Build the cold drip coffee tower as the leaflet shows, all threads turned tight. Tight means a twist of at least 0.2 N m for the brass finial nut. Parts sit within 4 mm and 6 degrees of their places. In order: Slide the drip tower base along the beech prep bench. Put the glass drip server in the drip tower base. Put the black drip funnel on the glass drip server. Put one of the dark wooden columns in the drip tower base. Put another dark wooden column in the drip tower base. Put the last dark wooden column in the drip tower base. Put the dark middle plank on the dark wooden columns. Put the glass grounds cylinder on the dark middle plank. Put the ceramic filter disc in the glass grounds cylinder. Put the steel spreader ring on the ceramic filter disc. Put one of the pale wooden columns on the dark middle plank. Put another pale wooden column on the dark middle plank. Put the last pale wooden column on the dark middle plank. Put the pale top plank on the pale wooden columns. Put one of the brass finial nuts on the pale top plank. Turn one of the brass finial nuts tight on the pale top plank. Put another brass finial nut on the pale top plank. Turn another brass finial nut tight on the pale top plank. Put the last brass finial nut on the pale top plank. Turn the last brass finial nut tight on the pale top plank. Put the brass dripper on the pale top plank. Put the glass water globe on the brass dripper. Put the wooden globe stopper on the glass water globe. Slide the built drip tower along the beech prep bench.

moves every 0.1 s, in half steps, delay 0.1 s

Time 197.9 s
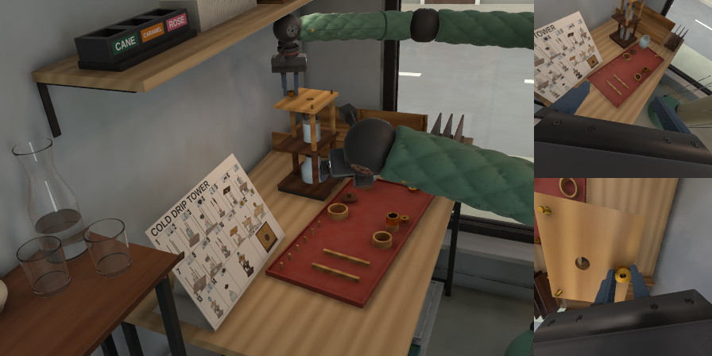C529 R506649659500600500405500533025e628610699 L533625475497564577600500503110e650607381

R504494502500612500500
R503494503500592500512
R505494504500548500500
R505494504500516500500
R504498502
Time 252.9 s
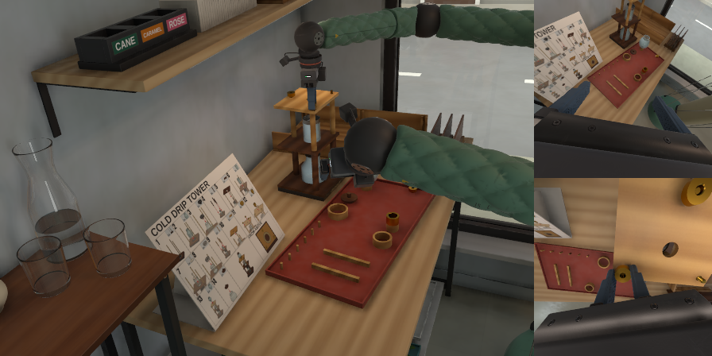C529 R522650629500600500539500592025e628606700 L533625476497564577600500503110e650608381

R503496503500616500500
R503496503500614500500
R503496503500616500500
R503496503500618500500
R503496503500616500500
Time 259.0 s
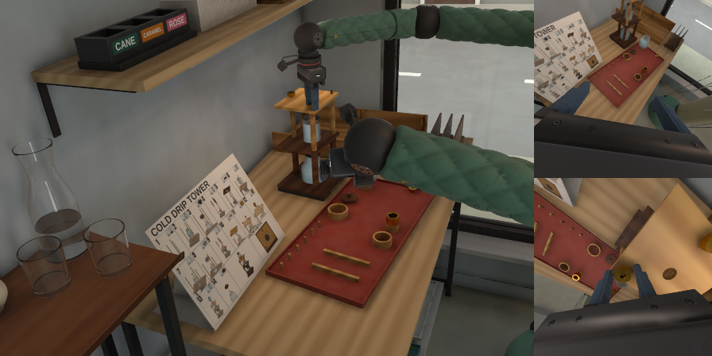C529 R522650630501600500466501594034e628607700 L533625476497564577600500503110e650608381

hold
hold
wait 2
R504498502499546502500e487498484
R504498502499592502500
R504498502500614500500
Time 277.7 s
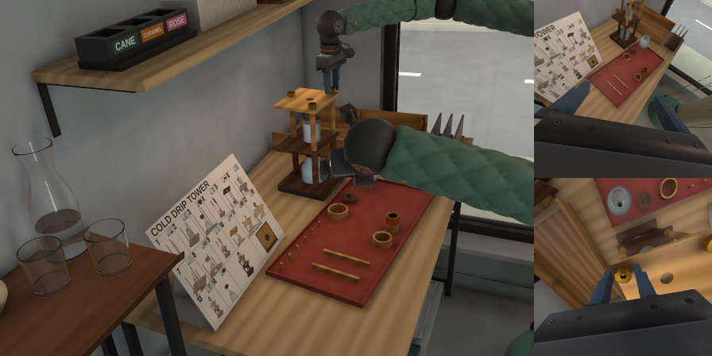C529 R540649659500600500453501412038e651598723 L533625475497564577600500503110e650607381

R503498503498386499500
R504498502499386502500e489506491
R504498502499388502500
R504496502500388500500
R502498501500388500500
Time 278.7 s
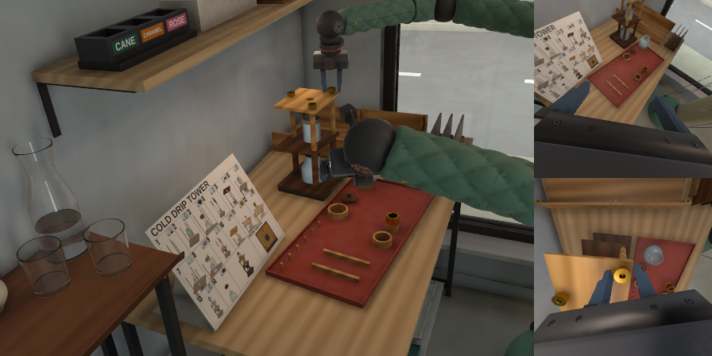C529 R540649659500600500600500498038e651600723 L533625476497564577600500503110e650608381

R503498503500386500500
R501496503500386500500
R502496501500388500500e484504487
R504498502500388500500
R504498502500386500500
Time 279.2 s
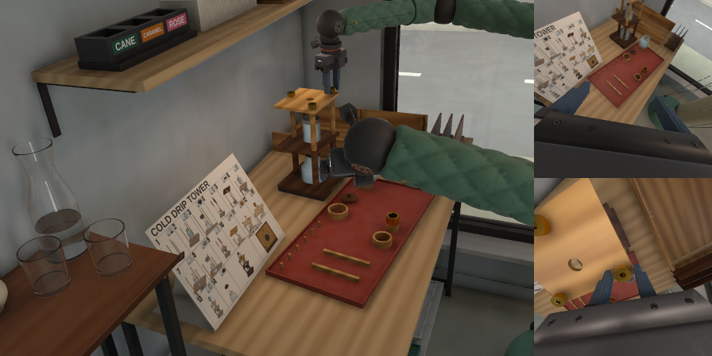C529 R540649659500600500554500584038e651601723 L533625476497564577600500503110e650608381

R504498502500388500500
R504498502500386500500e482506486
R504498502500408500473
R502496501500450500500
R504498502
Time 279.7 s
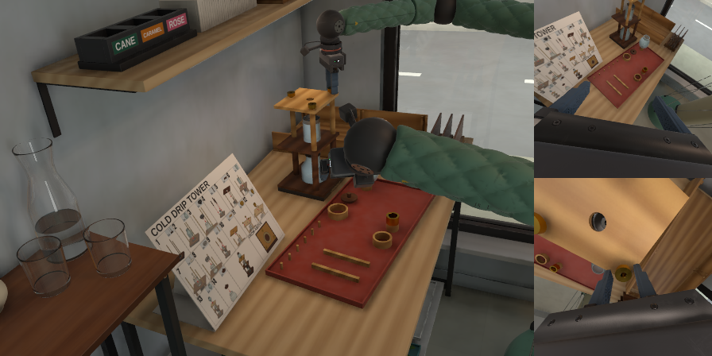C529 R540649659500600500467500594031e651602724 L533625476497564577600500503110e650608381

R503498499500498500500
hold
hold
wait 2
R504498500500546500500
R504498500500590500500
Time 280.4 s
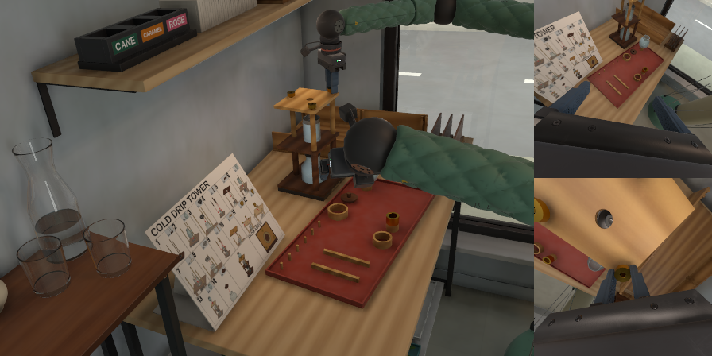C529 R540649659500600500467500594026e651602723 L533625476497564577600500503110e650608381

R504498502500612500500e484500487
R502498501500614500500
R504498502500612500500
R504498502500612500500e486500488
R504498502500614500500
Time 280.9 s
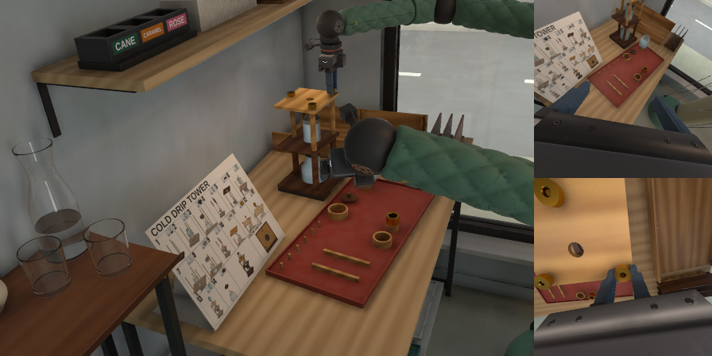C529 R540649659500600500560500580026e651601723 L533625475497564577600500503110e650607381

R504498502500616500500
R504498502500614500500
R504498502500612500500e486498488
R506498502500614500500
R506498502500614500500
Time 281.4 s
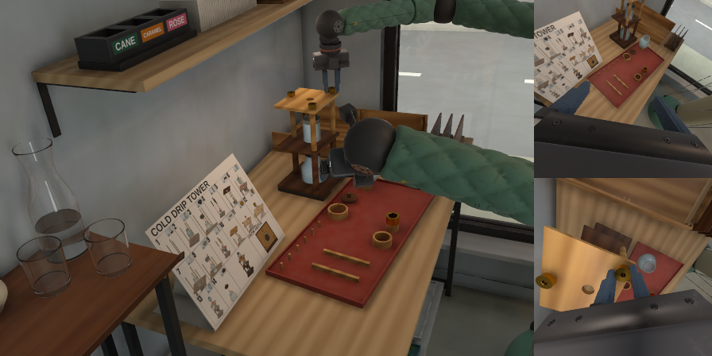C529 R540649659500600500600500500026e651600723 L533625475497564577600500503110e650607381

R506498502500612500500
R506498502500612500500e486498488
R507498503500612500500
R507498503500614500500
R508498501500612500500
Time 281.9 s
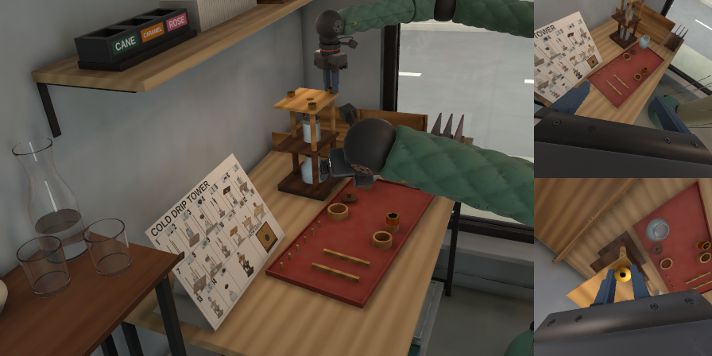C529 R540649659500600500543500410026e651599723 L533625475497564577600500503110e650608381

R508498501500614500500
R508498501500614500500e484498487
R508498501501612498500e486498488
R508498501499614497500e486500488
R507498499498612499500e486500488
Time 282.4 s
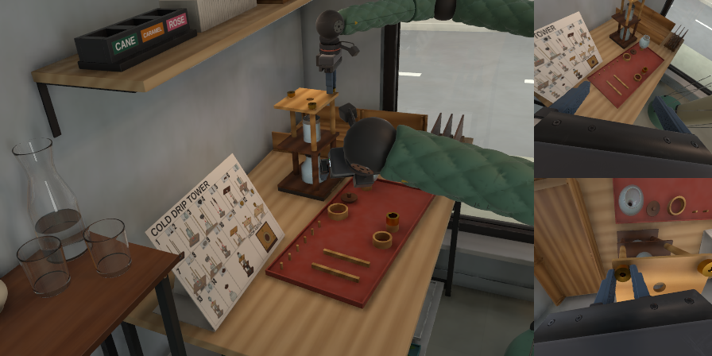C529 R540649660499600500454500411026e651598724 L533625476497564577600500503110e650607381

R507498499499614497500
R507498499498612499500
R507498499498612499500
R507498499498614499500
R507498499498612499500e486496488
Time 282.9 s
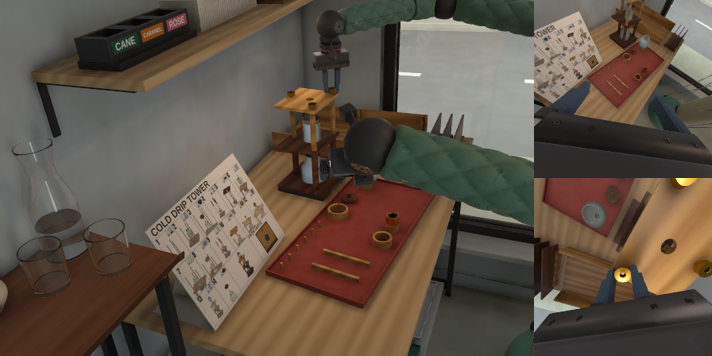C529 R540649660499600500400499492026e651597724 L533625476497564577600500503110e650608381

R505498498498610499500
R505498498498590499511
R504498500498552499500
hold
hold
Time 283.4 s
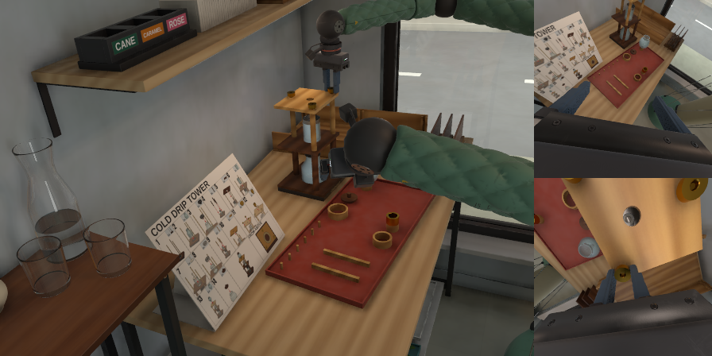C529 R540649660500600500427500568032e651596723 L533625476497564577600500503110e650608381

hold
hold
R504498502500500500500
R504498502500494500500
R502498501500458500500
R502496501500418500500
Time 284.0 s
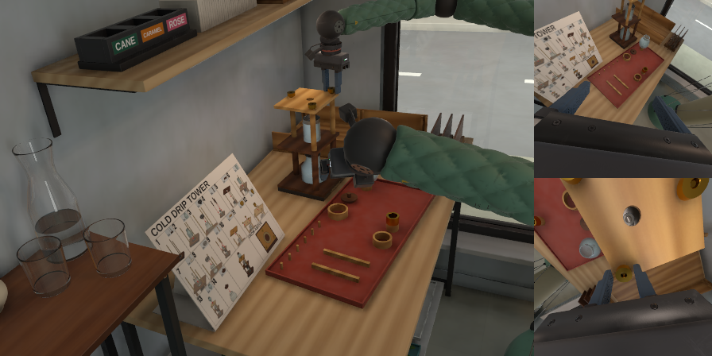C529 R541650659500600500424500565037e651596723 L533625476497564577600500503110e650608381

R504498502500392500500
R504498502500388500500e484506487
R503498503500386500500
R502496501499386502500
R504498502500390500500
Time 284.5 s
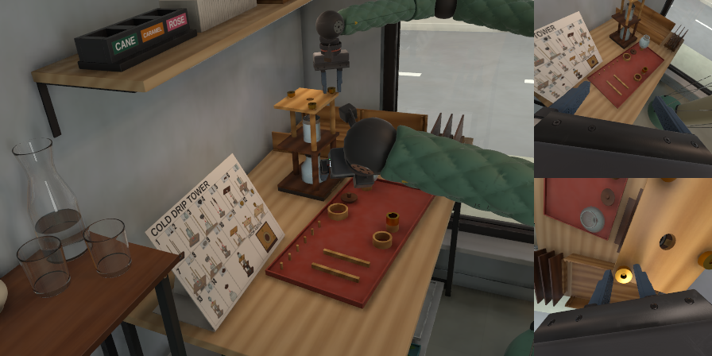C529 R540649659500600500401500484037e651597723 L533625476497564577600500503110e650608381

R504496502500388500500e487510490
R503496503500386500500
R504498502499386502500
R504500502500386500500e484508487
R502496501500386500500
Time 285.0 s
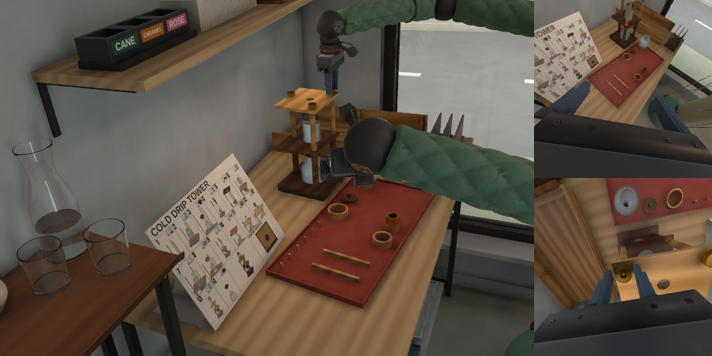C529 R541650659500600500471500404037e651599723 L533625476497564577600500503110e650607381

R502496501500390500500
R504498502500390500500
R504498502498386499500e489510491
R503498503498386499500
R503498503500388500500
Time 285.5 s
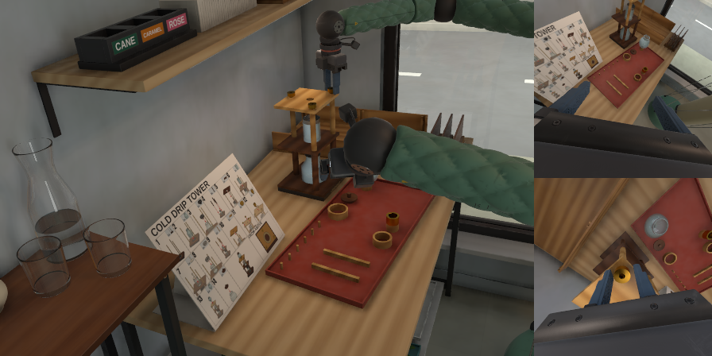C529 R540649659501600500566500425037e651600723 L533625476497564577600500503110e650607381

R504498502499388502500
R502496501499390502500e486502488
R504496502500388500500
R504496502500388500500
R504496502500386500500
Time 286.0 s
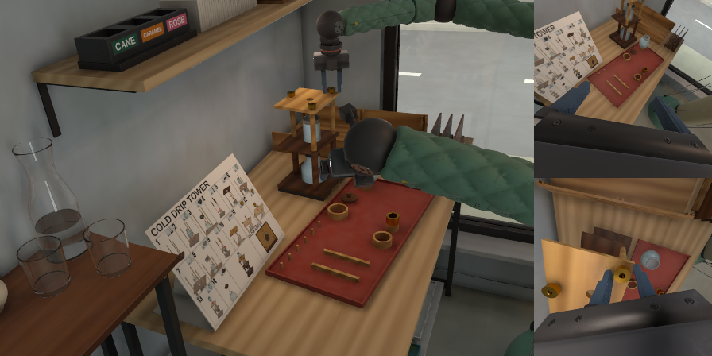C529 R540649659500600500599500517037e651601723 L533625475497564577600500503110e650608381

R503500503500388500500
R501498503500388500500e484502487
R502498501500386500500
R504496502500388500500
R504498502500388500500
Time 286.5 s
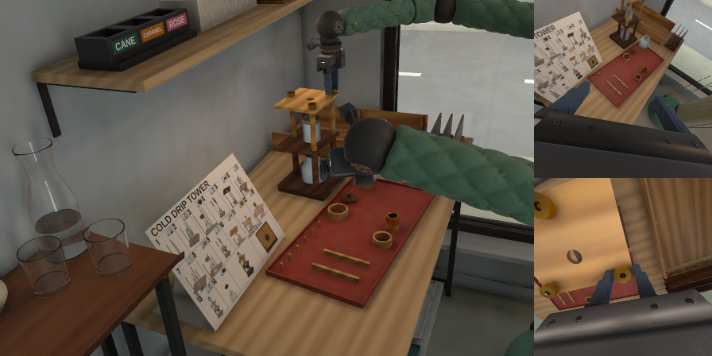C529 R540650659500600500538500592037e651601723 L533625476497564577600500503110e650608381

R503496503500386500500
R504498502500404500473
R504498502500444500500
hold
hold
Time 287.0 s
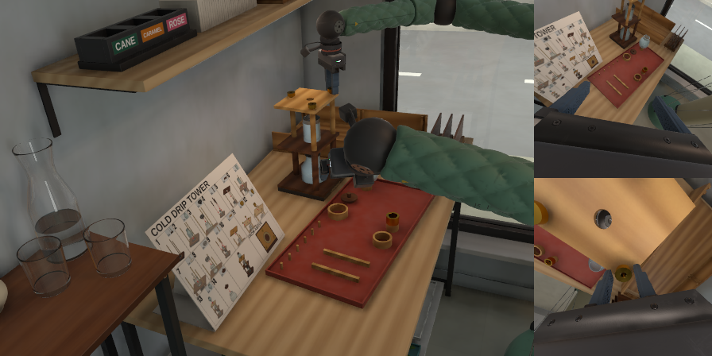C529 R540650660500600500464500593026e651603724 L533625476497564577600500503110e650608381

hold
hold
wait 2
R503498499500546500500e486498488
R503498499500590500500
R502498501500612500500
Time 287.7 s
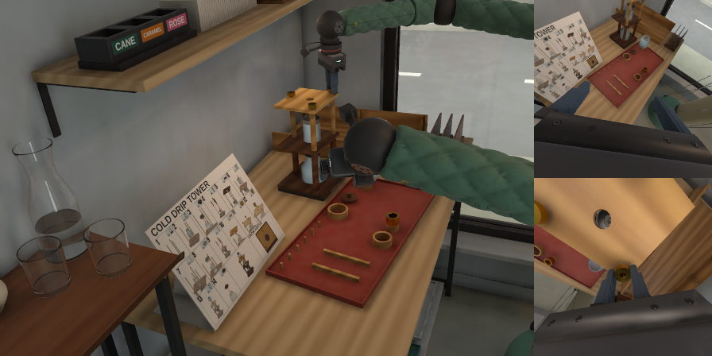C529 R540650659500600500475500597026e651602723 L533625476497564577600500503110e650608381

R502498501500614500500
R502498501500616500500e486500488
R504498502500614500500
R504498502500612500500
R503498503500612500500
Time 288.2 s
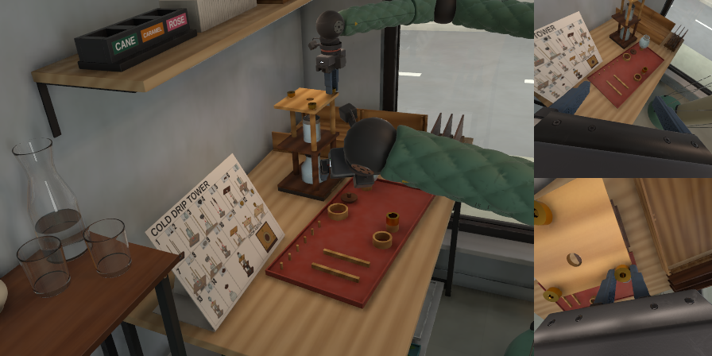C529 R540650659500600500576500565026e651601723 L533625475497564577600500503110e650608381

R503498503500612500500e486496488
R503498503500612500500
R505498504500612500500
R506498502500614500500
R506498502500612500500
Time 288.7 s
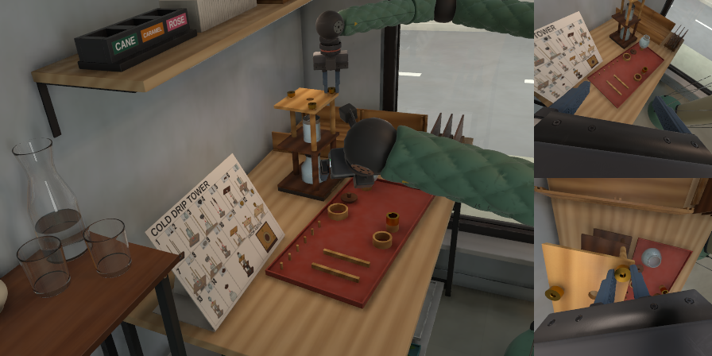C529 R540650659500600500598500480026e651600723 L533625475497564577600500503110e650608381

R506498502500612500500e484500487
R507498503500614500500
R507498503500612500500
R507498503500612500500e484498487
R508498501501614498500e487498488
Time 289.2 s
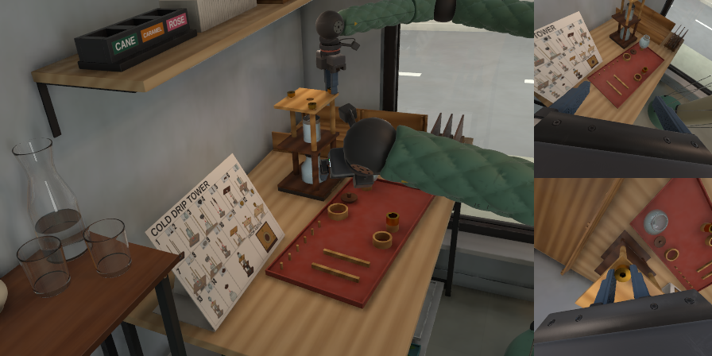C529 R540650659499600500524500403026e651599724 L533625475497564577600500503110e650607381

R508498501501612498500e486502488
R508498501498614499500e484500487
R509498499498614499500
R509498499498614499500
R507498499499614497500
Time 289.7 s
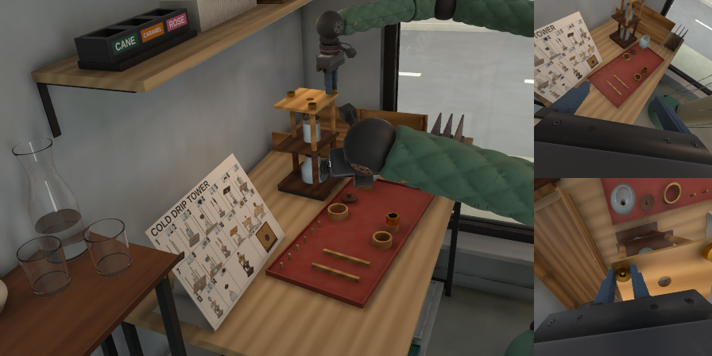C529 R540650660499600500438500422026e651598724 L533625476497564577600500503110e650608381

R507498499498612499500
R507498499498612499500e484498487
R507498499498612499500
R505498498498614499500
R505498498498614499500
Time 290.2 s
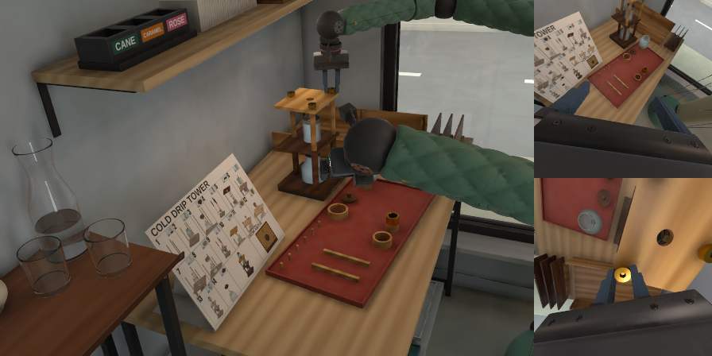C529 R540650660500600500401499512026e651596723 L533625476497564577600500503110e650607381

R505498498498592499512
R504498500498548499500
hold
hold
hold
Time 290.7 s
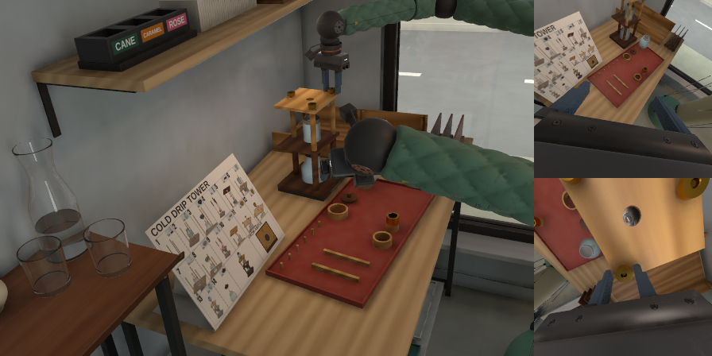C529 R541650659500600500427500568038e651596723 L533625475497564577600500503110e650607381

hold
hold
R502496501500454500500e486502488
R503496499500410500500
R504496500500390500500
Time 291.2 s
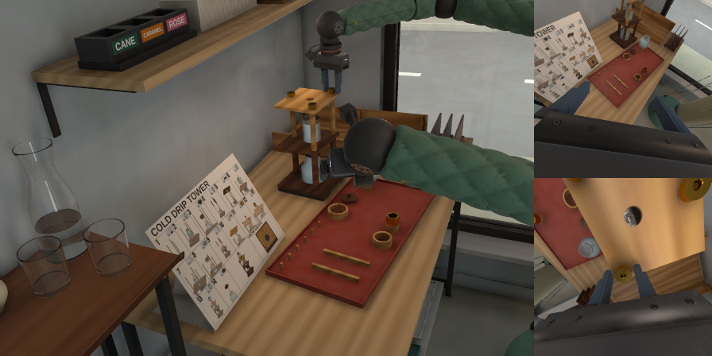C529 R540650659500600500414500552038e651596723 L533625476497564577600500503110e650608381

R504498502500386500500
R503498503499388502500e489508491
R503498503499386502500
R503496503500386500500
R502496501500388500500
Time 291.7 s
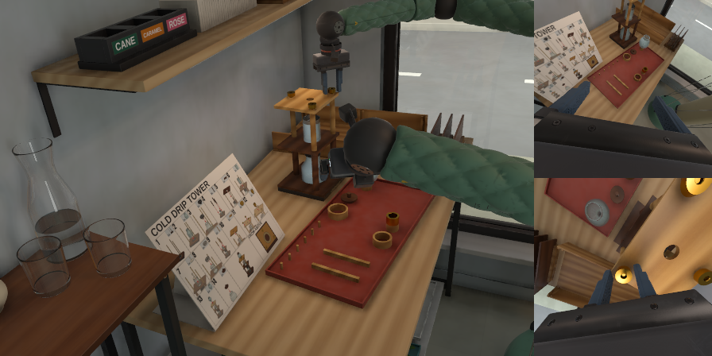C529 R540650659500600500411500454038e651598723 L533625476497564577600500503110e650608381

R502498501500388500500e484506487
R504498502499388502500
R504496502499386502500
R504498502500388500500
R504498502500388500500
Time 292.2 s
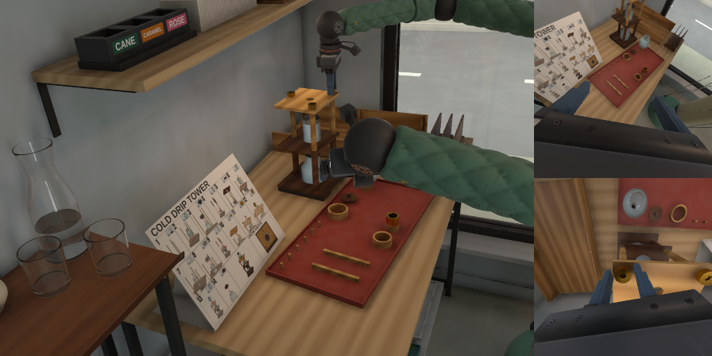C529 R540650659500600500483500402038e651599723 L533625475497564577600500503110e650608381

R504498502500388500500e484504487
R504498502500388500500
R502496501500388500500
R502498501500388500500
R503498503500388500500
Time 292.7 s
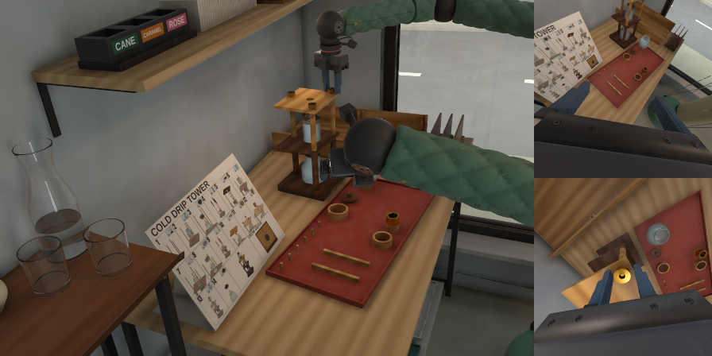C529 R540650659500600500581500441038e651600723 L533625475497564577600500503110e650608381

R503498503498388499500e489508491
R503496503498386499500
R504496502500386500500
R504500502500388500500
R502498501500388500500e486504488
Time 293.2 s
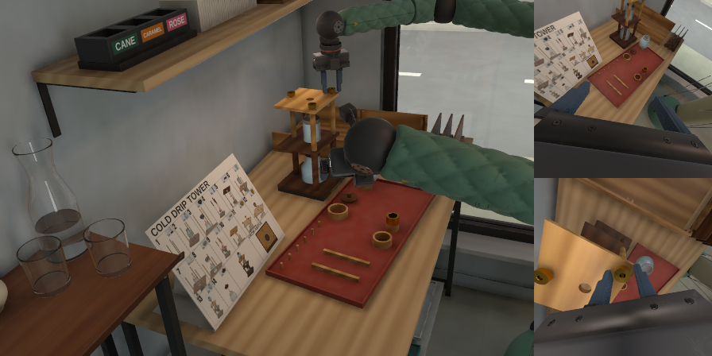C529 R541650659500600500592500538038e651602723 L533625476497564577600500503110e650607381

R502498501500388500500
R504496502500388500500
R504496502500388500500
R503498503500388500500
R504498502498386499500e486502488
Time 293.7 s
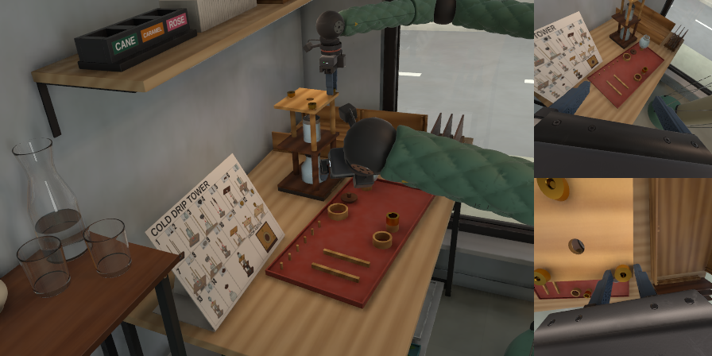C529 R540650659500600501516499599038e651602723 L533625475497564577600500503110e650607381

R504498502498410499473
R504496502500452500500
hold
R502496501500498500500
hold
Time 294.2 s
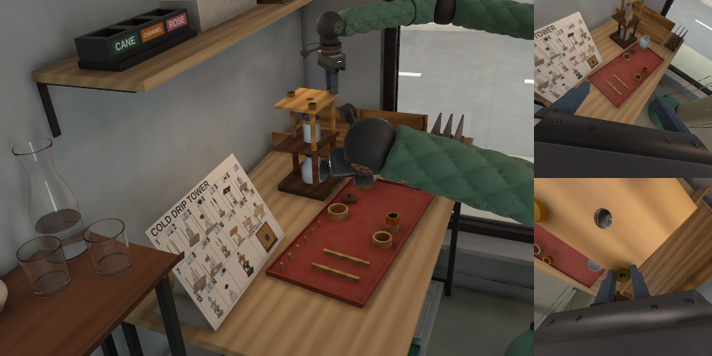C529 R540650659500600500464500593026e651602723 L533625476497564577600500503110e650608381

hold
hold
R502496501499546502500
R502496501499590502500
R502496501500610500500
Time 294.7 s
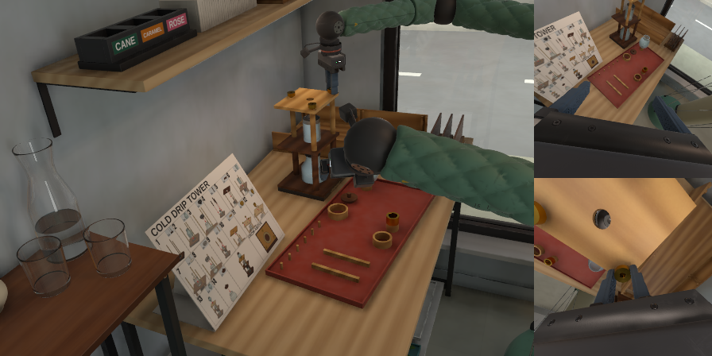C529 R540650659500600500475500597026e651602723 L533625476497564577600500503110e650608381

R502496501500614500500
R502496501500616500500e484496487
R502496501502614501500
R503496503502612501500
R503496503500612500500
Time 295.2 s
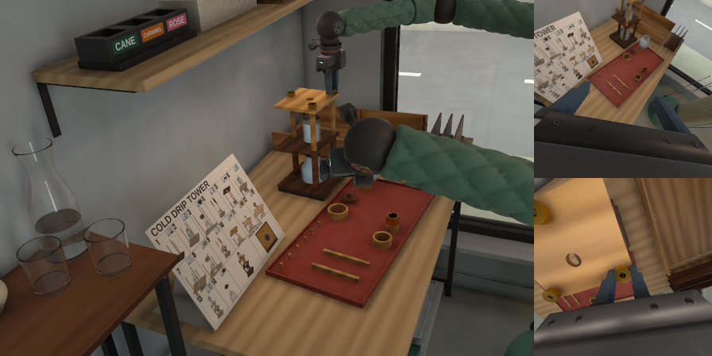C529 R540650659500600500569500572026e651601723 L533625476497564577600500503110e650607381

R503496503500614500500
R503496503500614500500e486496488
R505496504500612500500
R506496502500612500500
R506496502500614500500
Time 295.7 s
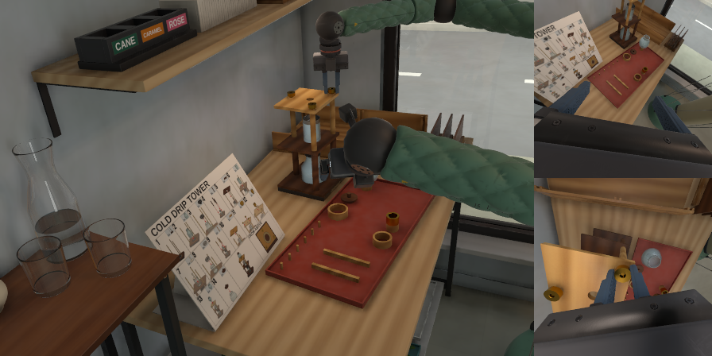C529 R540650659500600500595500470026e651600723 L533625475497564577600500503110e650608381

R506496502500614500500
R507496503500614500500e484498487
R507496503500612500500e484498487
R507496503500610500500e484498487
R508496501500614500500e484500487
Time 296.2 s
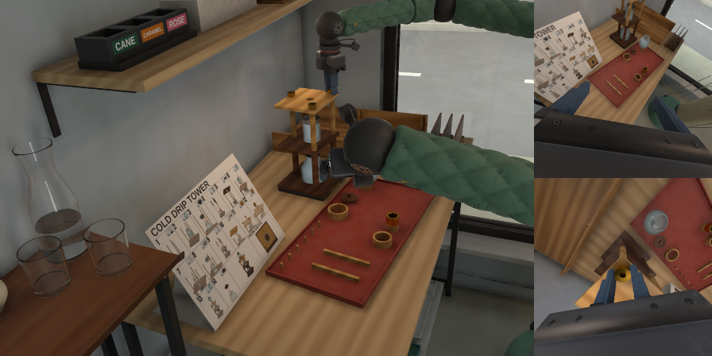C529 R540650659500600500524500403026e651599724 L533625475497564577600500503110e650608381

R508496501500612500500e484500487
R508496501501614498500e486502488
R508496501499614497500e486502488
R509496499498612499500e484500487
R507496499498610499500e486500488
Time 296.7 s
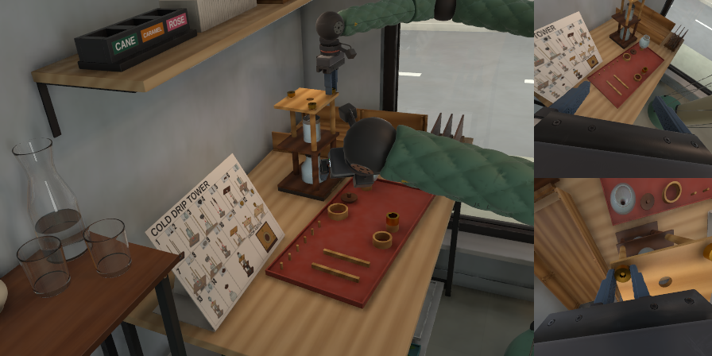C529 R540650660499600500437500422026e651598724 L533625476497564577600500503110e650607381

R507496499498612499500
R507496499498612499500
R507496499498614499500
R505496498498614499500
R505496498498614499500e486498488
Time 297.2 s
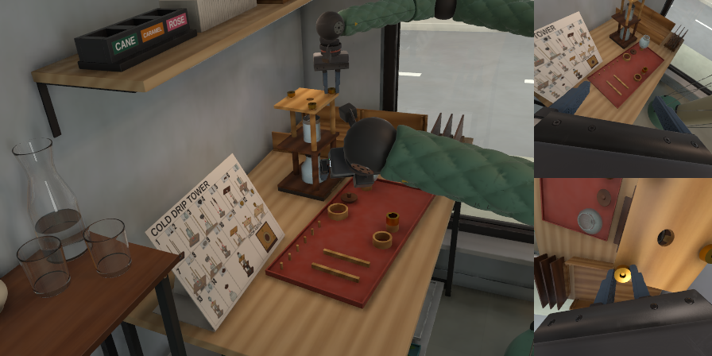C529 R540650660500600500401500512026e651597724 L533625476497564577600500503110e650608381

R505496498500592500511
R504496500500550500500
R504496500498514499500
hold
hold
